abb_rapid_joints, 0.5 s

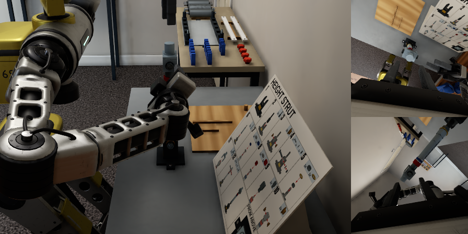R joints 59 82 -70 127 -3 45 29, 323 -120 289, 1 100 0, -61 1 -79, 50. L joints 152 10 -112 90 -30 88 77, 322 -5 407, 0 0 -100, 19 -98 0, 50. Torso joints 335. Base. Camera 308 -1038 669, 3 89 -46, 100 -3 0
T_ROB_R: MoveAbsJ [59.4,82.2,-70.5,127.1,-3.3,45.2,29.0], vmax, fine, tool0;
T_ROB_R: g_MoveTo 50.0;
T_ROB_L: MoveAbsJ [151.8,10.0,-111.6,89.6,-29.6,88.4,77.0], vmax, fine, tool0;
T_ROB_L: g_MoveTo 50.1;
Set_torso [334.6];
Set_base [0.0,0.0,0.0];

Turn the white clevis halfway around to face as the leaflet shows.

Stop;
